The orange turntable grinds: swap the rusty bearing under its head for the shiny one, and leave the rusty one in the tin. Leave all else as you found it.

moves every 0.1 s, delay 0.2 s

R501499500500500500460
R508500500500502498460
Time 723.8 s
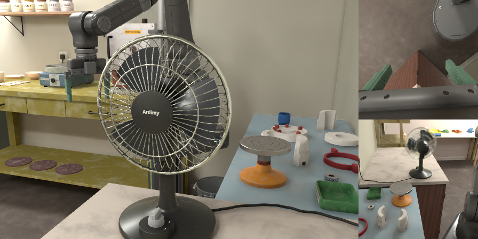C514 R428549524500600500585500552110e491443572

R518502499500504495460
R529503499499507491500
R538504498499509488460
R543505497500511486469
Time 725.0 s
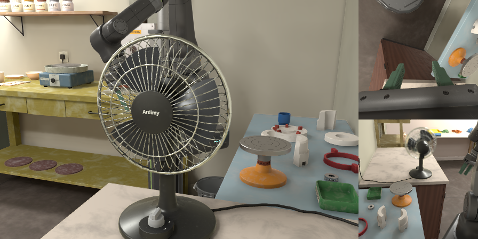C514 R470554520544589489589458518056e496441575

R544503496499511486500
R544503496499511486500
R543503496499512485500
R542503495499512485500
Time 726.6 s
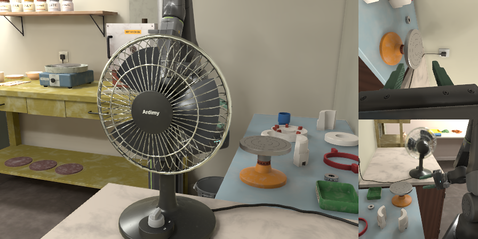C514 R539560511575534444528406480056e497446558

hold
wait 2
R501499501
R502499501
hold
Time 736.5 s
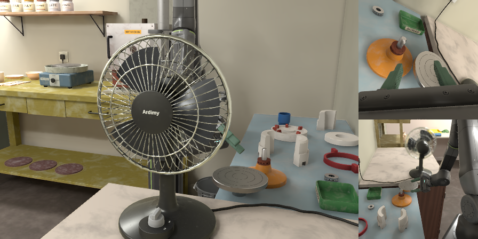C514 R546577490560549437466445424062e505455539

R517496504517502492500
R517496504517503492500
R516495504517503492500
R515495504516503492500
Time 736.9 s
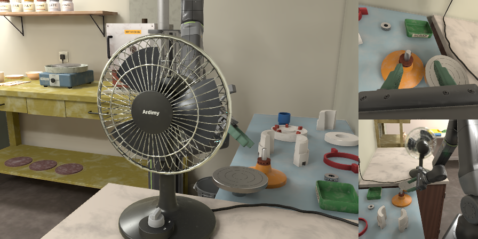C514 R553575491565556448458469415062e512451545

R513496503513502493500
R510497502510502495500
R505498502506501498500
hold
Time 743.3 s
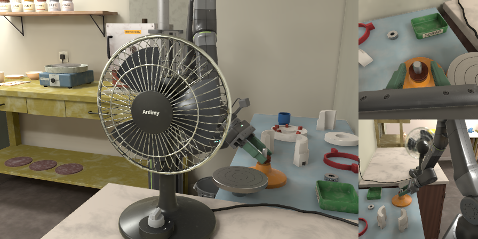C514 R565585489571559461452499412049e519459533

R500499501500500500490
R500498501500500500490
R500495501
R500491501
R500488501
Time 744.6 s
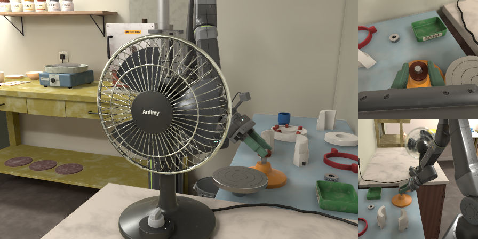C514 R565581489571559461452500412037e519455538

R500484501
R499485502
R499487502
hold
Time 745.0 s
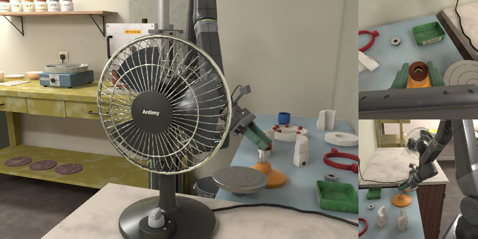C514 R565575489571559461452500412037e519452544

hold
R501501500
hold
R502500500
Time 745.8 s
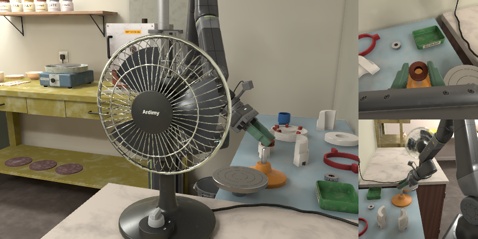C514 R568572486571558461452500412037e520451547

R536509469
R536512469500500501500
R536514470501500501500
R536514471
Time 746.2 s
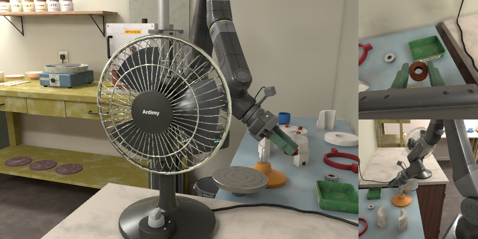C514 R582575474572558461453499412037e528456539

R536515472500501500500
R535514475
R530511480
R522508486499501499500
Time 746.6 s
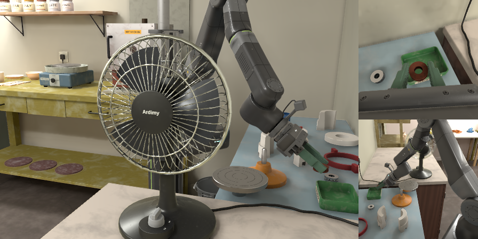C514 R598582460571559462453500412037e538465530

R511504493
R503500499500501500500
hold
hold
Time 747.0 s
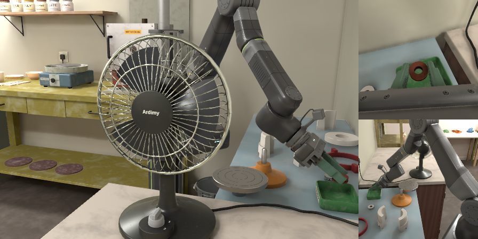C514 R606585455571558461452500412037e544471526

R501510497
R502520494
R502524495
R501521498
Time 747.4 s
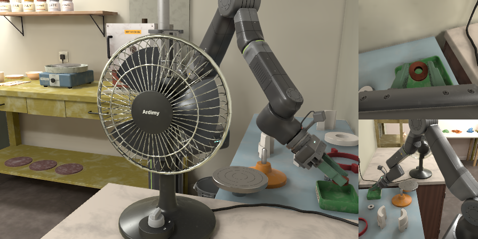C514 R606588454571559461452500413037e545472525

R500517501
R500512501500500500510
R499506501500500500506
hold
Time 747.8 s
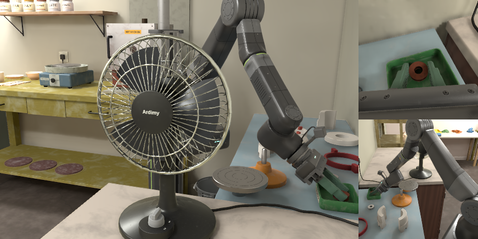C514 R607597453571559461452500413037e547479519

hold
hold
R500499501
hold
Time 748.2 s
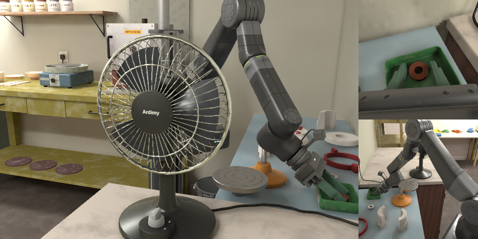C514 R607598453571559461452500413043e547480518

hold
R499491501
R499483502
R498478502
R499478505500499500519
R501480518500496500500
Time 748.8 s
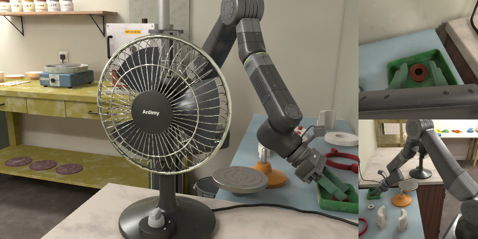C514 R607596453571559461452500413043e546478520

R504486534499493501500
R505493545500492502500
R505498549501491502500
R505501550501490501500
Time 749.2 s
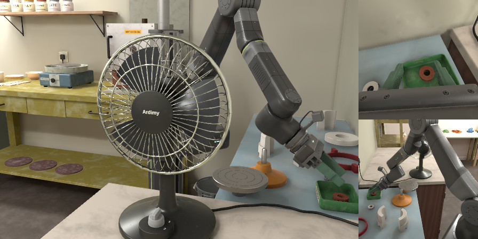C514 R607587461572559464456499410062e545471526

R505502548501489501500
R503502539501491501500
R502502529501493500500
R501500515
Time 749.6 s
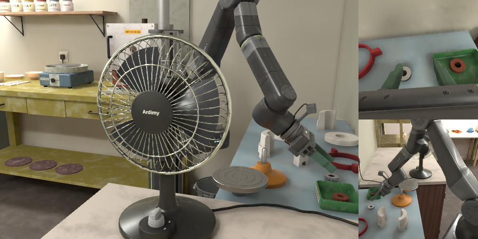C514 R609587481575561476470499405062e546466533

R500499505500498500500
hold
hold
R506507499500500500487
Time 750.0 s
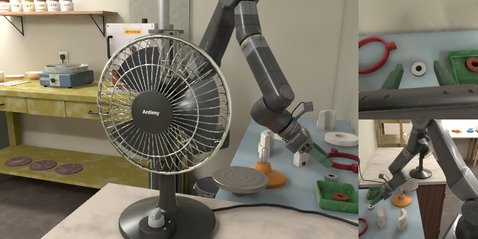C514 R610587489576562481476500403062e547465534

R512515498
R513519497
R510519498
R506517500
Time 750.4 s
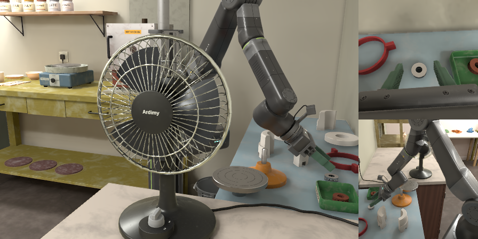C514 R613591488576562481476500403062e549468532

R502514500
R499507500
R499502501
hold
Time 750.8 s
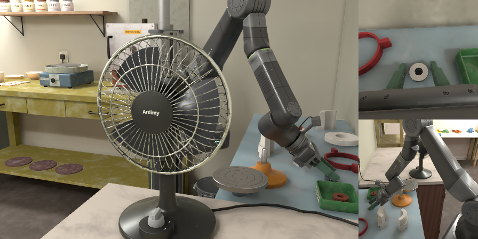C514 R616598488576562481476500403049e553474528

R499499501500500500460
R499499500500500500460
R500499501500500500460
R500500501500500500460
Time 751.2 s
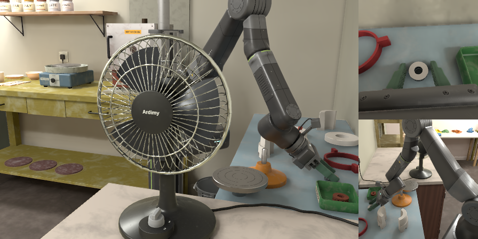C514 R616599488576562481476500403049e553474527

R499500501500500500490
R499500500500500500490
R499498500500500500490
R498489500499501500500
R495478500499501499500
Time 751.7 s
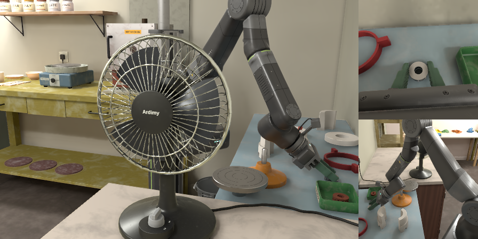C514 R616599488577562482476500403036e553474527

R483471499498502499500
R471468496498503499500
R464468496498503499500
R461470497498503499500
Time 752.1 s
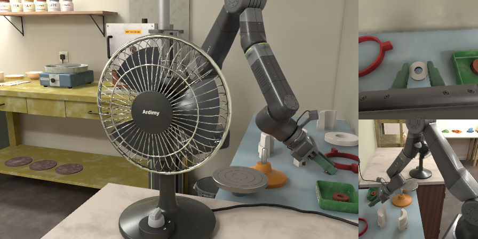C514 R614593487577561480475499403036e549468531

R459473499499504499500
R457476501499505499500
R455481504500506500500
R454486506501507501500
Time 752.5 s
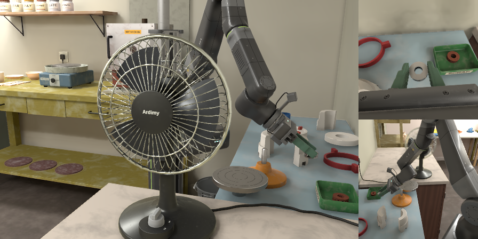C514 R596579486576559473469497405036e536458539

R454491506501508501500
R456495506501508501500
R464500506502507501500
R475503504503506501500
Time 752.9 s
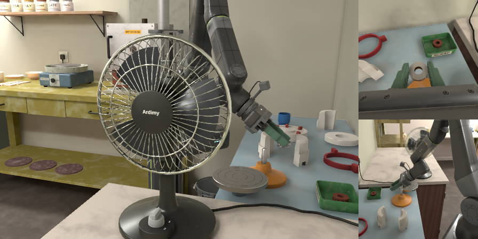C514 R576572488573560466460497409036e525451546

R488503502
hold
R500500501500501500500
hold
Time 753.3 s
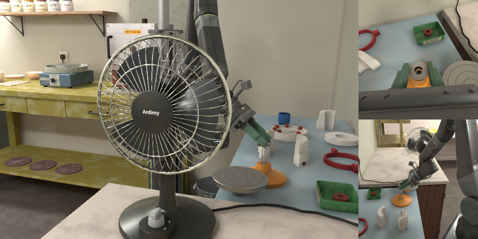C514 R565573489569561462452500412036e520450548

hold
R502502500
R504505499
R503508499
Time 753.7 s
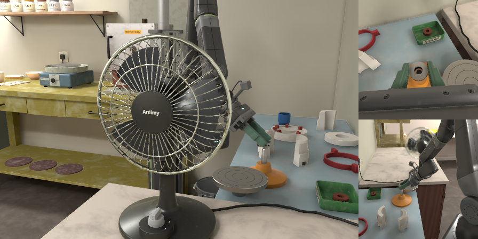C514 R564573489569562462451500413036e520450548

R501510500
R500512501
R500515501
R500518500
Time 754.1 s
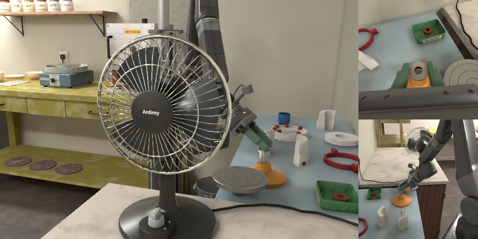C514 R565576489569562462452500413036e520452544

R500518500
R500514501
R500510501500500500520
R500505501
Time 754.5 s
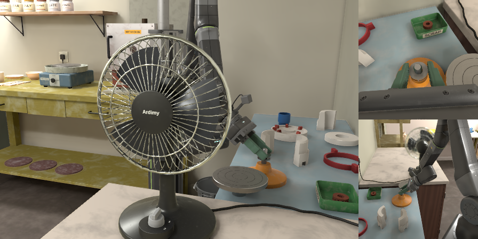C514 R565584489569561462451500413036e520457536

hold
hold
hold
hold
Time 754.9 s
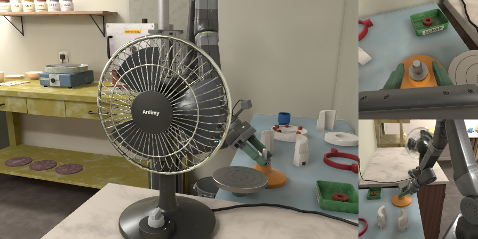C514 R565587489569561462452500413056e520459533

R497493503
R493485505
R489476507
R487472508499499501500
R489480507493497504500
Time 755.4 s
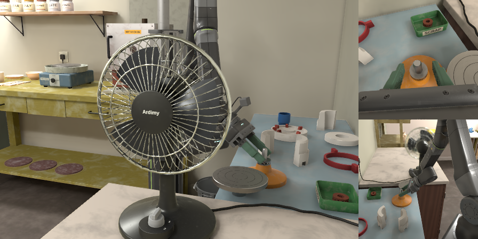C514 R564584489569562462451500413056e519456537

R492492504487496507500
R491499502484495509500
R487500502484495509500
R484501501484495510500
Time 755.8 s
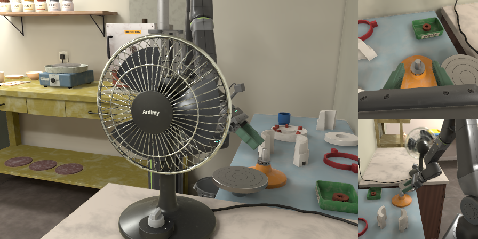C514 R559576492567561458455488411056e517450547

R482502500484495510500
R482502499484495510500
R482501498484496510500
R483501499485496511500
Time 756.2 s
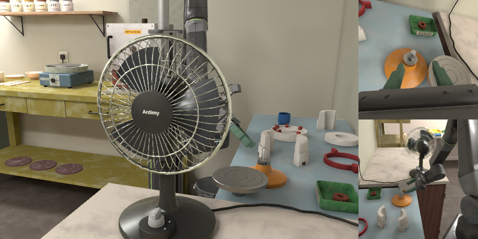C514 R553576492562560448466461414056e513450547

R482502499485496511500
R482502499484495511500
R483501498484495511500
R483501499484496511500
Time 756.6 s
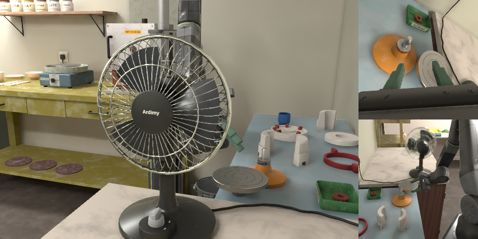C514 R545577491556556439479438424056e508452544

R483501499484496511500
R483501499485496511500
R484501499485497511500
R484501499484497511500
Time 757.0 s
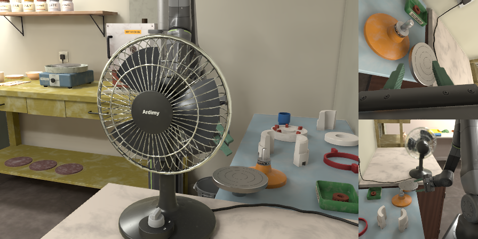C514 R537578490552549430495420440056e500455539

R485501499485497511500
R488500500488497509500
R492500500491498507500
R496500501494499504500
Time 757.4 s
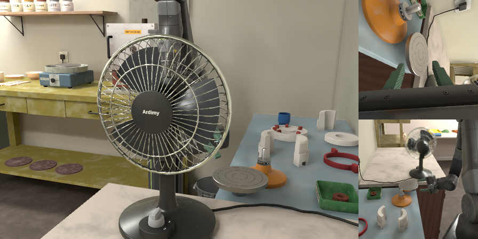C514 R530579490548541422512409459056e492461534

hold
hold
hold
hold
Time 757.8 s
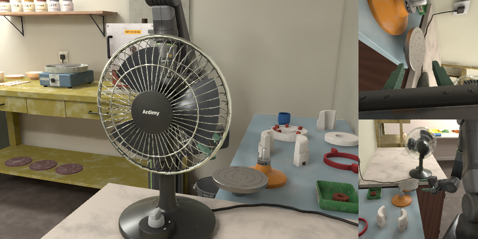C514 R528579490547537420519407468056e488464531

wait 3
R503503498497500498500
R504507496494500497500
R505512493491500495500
R507514490488500493500
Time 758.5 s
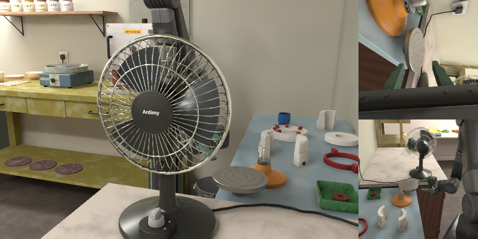C514 R529580489547534419517406471056e487466529

R509516486488500493500
R511514482490500494496
R514509480494500497500
R515505478
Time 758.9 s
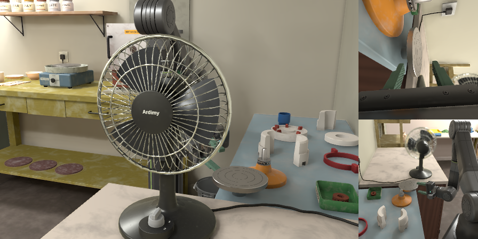C514 R531586483550516415508401486056e483485513

R514502479
R511501482
R507500490
hold
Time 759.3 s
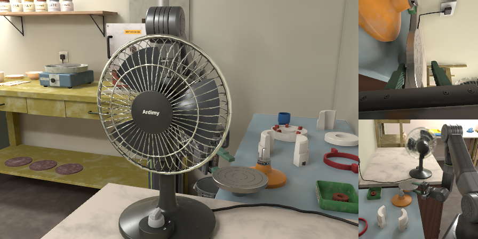C514 R537588475550512414506401490052e491491507

hold
R500499502500500500460
R500499502500500500460
R500499502500500500460
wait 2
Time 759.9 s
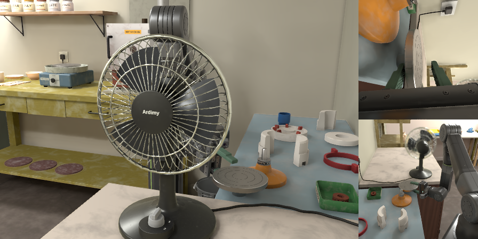C514 R538589472550512414506401489052e493490507

R501500501499500500464
hold
hold
R500498501500500500500
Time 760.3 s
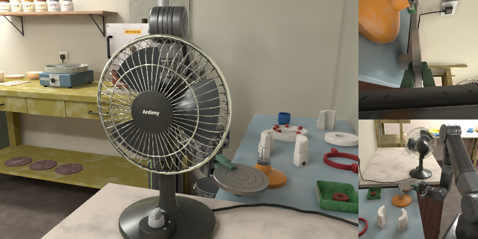C514 R538589472550512414506401490013e493491507

hold
R500496501
R501487502499499499500
R503474505497497498500
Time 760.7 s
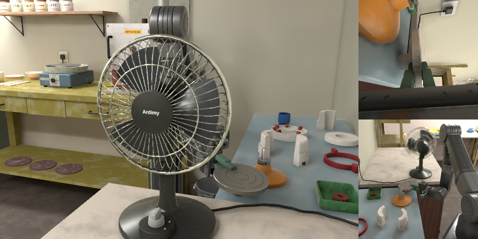C514 R538589472550513414506401489013e493490507

R509461513494494496500
R515455521493491495500
R521457528494489495500
R525463532494488495500
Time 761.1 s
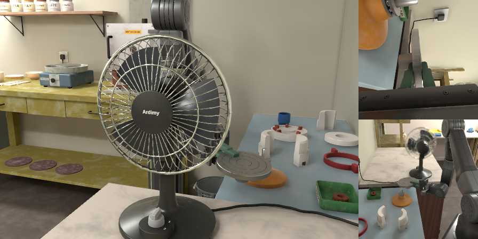C514 R540580474554511417505401490013e494482512

R528471536494487496500
R528479536495487497500
R522490528496489497500
R514498517497491498500
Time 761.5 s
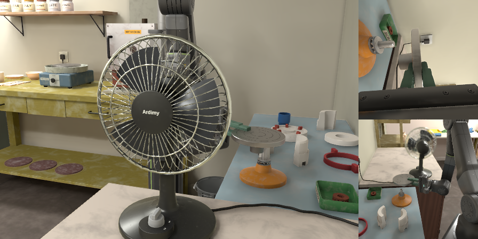C514 R552565489571503429501400498013e499471521

R506500507
R502498503
R500497502498500498500
hold
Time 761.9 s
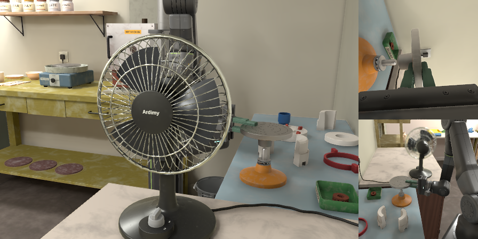C514 R557564495578501437501400499013e501470521

R500498500498500498500
hold
R500498501498500497500
R501501501
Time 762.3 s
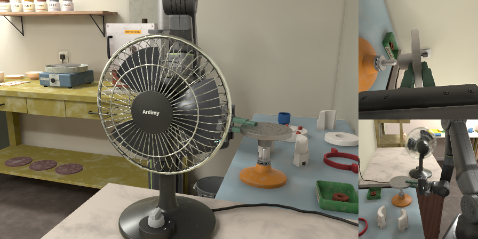C514 R557564495578501437501400500013e501471520

R502505501498500498500
R502507501
R501509501
R500511501
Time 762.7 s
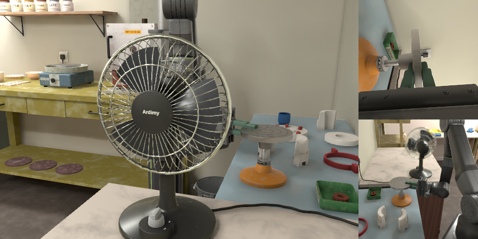C514 R558567495578499437499400500013e501474518

R501516500
R501514500
R501511500499500500522
R501505501
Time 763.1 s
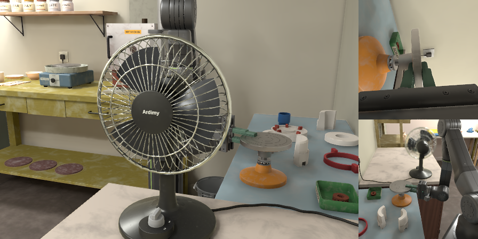C514 R558573495578500437500400500013e500481512

hold
hold
hold
hold
